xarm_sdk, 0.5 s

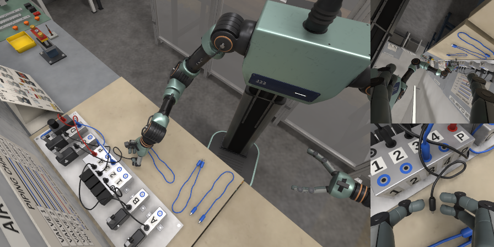R 461 -494 869, 33 -45 -83, -78 -63 3, 24, tips 0 -21 129, 12 20 130, -12 20 130. L 301 188 1057, -23 -91 -35, 93 -10 -36, 126, tips 0 75 145, 12 -74 147, -12 -74 147. Base. Camera 693 -143 1780, -48 -18 -86, -39 92 2
right.set_servo_cartesian([461.0, -493.8, 868.9, 178.2, -34.0, -50.1])
right.set_gripper_position(160)
right.move_thumb(0.0, -20.8, 129.3)
right.move_index(11.5, 20.0, 130.2)
right.move_middle(-11.5, 20.1, 130.3)
left.set_servo_cartesian([301.5, 187.8, 1057.5, -133.6, 59.9, 126.2])
left.set_gripper_position(850)
left.move_thumb(0.0, 75.1, 145.5)
left.move_index(11.5, -74.1, 146.5)
left.move_middle(-11.5, -74.1, 146.5)
base.move(0.0, 0.0, 0.0)

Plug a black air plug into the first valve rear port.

right.set_servo_cartesian([462.5, -496.7, 838.7, 178.2, -34.5, -50.5])
right.set_gripper_position(161)
right.move_thumb(0.0, -21.2, 128.5)
right.move_index(11.5, 20.6, 130.2)
right.move_middle(-11.5, 20.3, 130.3)
left.set_servo_cartesian([301.2, 187.7, 1057.6, -133.7, 60.0, 126.1])
base.move(0.1, 0.0, 0.0)
